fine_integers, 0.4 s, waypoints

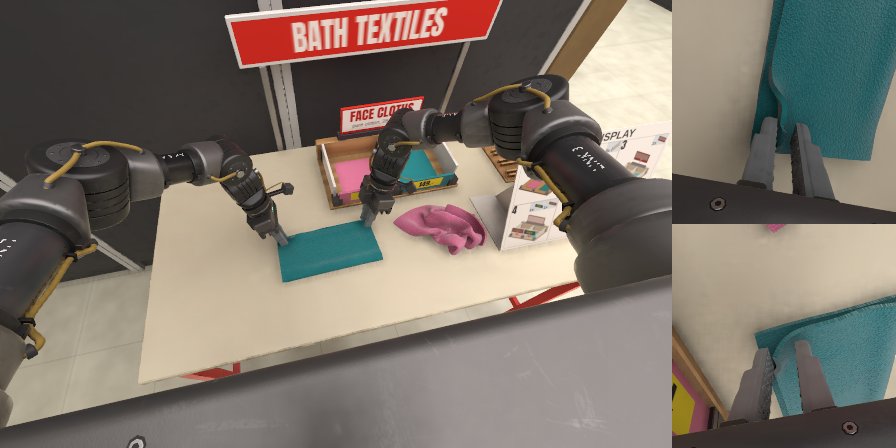R 536 -193 32, -16 25 -95, -99 -8 15, 20. L 521 52 32, -24 -28 -93, -97 -2 26, 14. Base. Head -12 58. Camera 119 -15 720, 52 -11 -85, -21 -98 0
53553,-19268,3211,-22159,20768,4478,2037,52113,5242,3224,20121,-18945,178,1366,0,0,0,-2079,10136

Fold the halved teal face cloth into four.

53561,-19280,3196,-22144,20776,4384,3038,52146,5331,3208,20182,-18961,203,2974,4,0,-3,-2082,10135
